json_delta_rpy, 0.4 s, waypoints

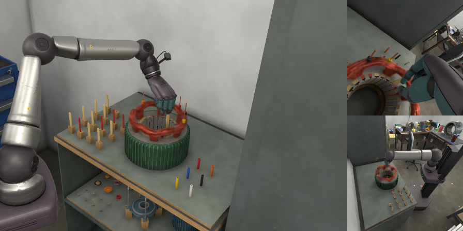R 588 100 224, -3 -2 -100, 33 -94 0, 0, tips 15 37 124, 16 56 125, 7 43 74, -10 40 66, -21 39 59. Base. Camera 18 -918 951, 43 72 -54, 88 -47 7

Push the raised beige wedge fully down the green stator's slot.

{"arm": {"position": {"x": -0.4, "y": 1.6, "z": -29.8}, "rotation": {"roll": 0.2, "pitch": 0.1, "yaw": 1.8}, "thumb": {"thumb_x": -0.2, "thumb_y": -0.3, "thumb_z": 0.0}, "index": {"index_x": 0.0, "index_y": -0.9, "index_z": 0.0}, "middle": {"middle_x": -0.8, "middle_y": 0.3, "middle_z": -0.6}, "ring": {"ring_x": -0.1, "ring_y": 0.1, "ring_z": -0.1}, "little": {"little_x": 0.3, "little_y": 0.0, "little_z": 0.0}}}
